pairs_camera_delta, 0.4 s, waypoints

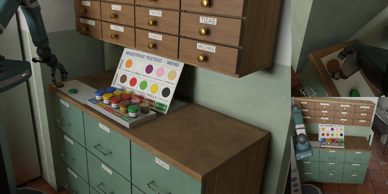R -516 -97 1852, 0 93 38, 41 -34 84, 57, tips 15 11 124, 21 83 125, 4 83 125. Base. Camera 1500, 0 -92 -38

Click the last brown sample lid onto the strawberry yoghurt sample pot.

position x=+1 y=+21 z=+7 rotation rx=+0.0 ry=+0.1 rz=+0.0 grip=-21 thumb thumb_x=+0 thumb_y=+13 thumb_z=+0 index index_x=+0 index_y=-13 index_z=+0 middle middle_x=+0 middle_y=-11 middle_z=+0 | base forward=+0 left=+0 turn_left=+0.0
